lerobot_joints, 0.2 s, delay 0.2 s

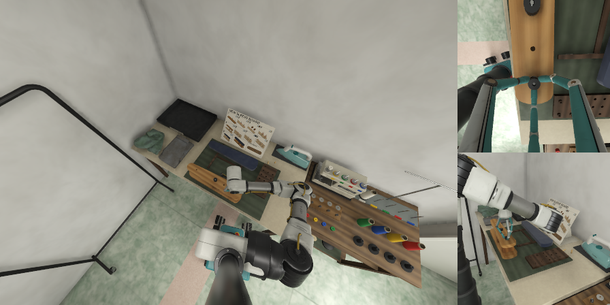R joints 58 21 -88 129 60 -101 152, 343 55 937, 0 0 -100, 67 -74 0, 22, tips 0 -16 199, 15 9 199, -16 10 199. Torso joints 484. Base. Camera 42 10 1992, 48 12 -87, 23 -97 0
{"j1.pos": 58.1, "j2.pos": 20.7, "j3.pos": -87.9, "j4.pos": 128.5, "j5.pos": 60.2, "j6.pos": -100.9, "j7.pos": 152.3, "grip.pos": 13, "thumb_x.pos": 0.0, "thumb_y.pos": -16.3, "thumb_z.pos": 198.9, "index_x.pos": 14.9, "index_y.pos": 8.9, "index_z.pos": 199.3, "middle_x.pos": -15.8, "middle_y.pos": 10.3, "middle_z.pos": 198.8, "t1.pos": 483.8, "forward.pos": 0.0, "left.pos": 0.0, "turn_left.pos": 0.0}

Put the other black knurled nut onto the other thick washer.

{"j1.pos": 64.0, "j2.pos": 20.8, "j3.pos": -93.1, "j4.pos": 128.5, "j5.pos": 63.0, "j6.pos": -95.9, "j7.pos": 118.5, "grip.pos": 16, "thumb_x.pos": 0.0, "thumb_y.pos": -20.0, "thumb_z.pos": 198.8, "index_x.pos": 18.0, "index_y.pos": 10.7, "index_z.pos": 199.4, "middle_x.pos": -18.6, "middle_y.pos": 12.0, "middle_z.pos": 199.1, "t1.pos": 482.7, "forward.pos": 0.0, "left.pos": 0.0, "turn_left.pos": 0.0}
